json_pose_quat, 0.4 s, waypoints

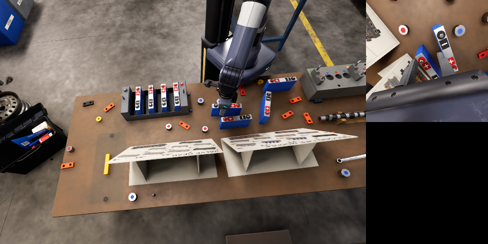R 250 -316 1004, -1 0 -100, -69 73 0, 46. Base. Camera 527 -678 1756, -39 21 -90, 58 81 -7
{"arm": {"position": [0.250, -0.316, 1.004], "rotation": [0.003, 0.370, -0.929, 0.000], "gripper": 0.046}, "base": [0.000, 0.000, 0.000]}

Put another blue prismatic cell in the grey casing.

{"arm": {"position": [0.307, -0.275, 0.992], "rotation": [0.002, 0.478, -0.878, 0.002]}}
